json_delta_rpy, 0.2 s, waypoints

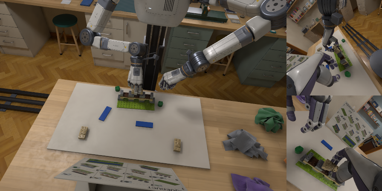R 407 -72 115, 3 -2 -100, 99 10 3, 26, tips 14 24 124, 23 65 125, 6 65 125, -10 43 56, -20 38 54. L 409 90 171, 0 0 -100, -13 99 0, 25, tips 15 -27 124, 24 -67 126, 6 -66 125, -10 -40 66, -21 -39 60. Base. Camera 1040 -44 851, -63 1 -78, -9 99 9

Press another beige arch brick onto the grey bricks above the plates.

{"right": {"position": {"x": 0.1, "y": 0.8, "z": -8.6}, "rotation": {"roll": 0.1, "pitch": 0.8, "yaw": -1.6}, "grip": 0.12, "thumb": {"thumb_x": 2.9, "thumb_y": 30.0, "thumb_z": -10.1}, "index": {"index_x": -1.6, "index_y": -13.3, "index_z": -4.1}, "middle": {"middle_x": -0.1, "middle_y": -14.6, "middle_z": -5.9}, "ring": {"ring_x": -0.2, "ring_y": 0.2, "ring_z": -0.5}, "little": {"little_x": 0.8, "little_y": 0.0, "little_z": 0.4}}, "left": {"position": {"x": 0.1, "y": -0.3, "z": -0.2}, "thumb": {"thumb_x": 0.1, "thumb_y": 0.1, "thumb_z": 0.0}, "index": {"index_x": -0.1, "index_y": -0.2, "index_z": 0.1}, "middle": {"middle_x": 0.0, "middle_y": -0.1, "middle_z": 0.0}, "ring": {"ring_x": 0.0, "ring_y": -0.1, "ring_z": 0.2}, "little": {"little_x": 0.3, "little_y": 0.0, "little_z": 0.0}}, "base": {"forward": 0.0, "left": 0.1, "turn_left": 0.0}}
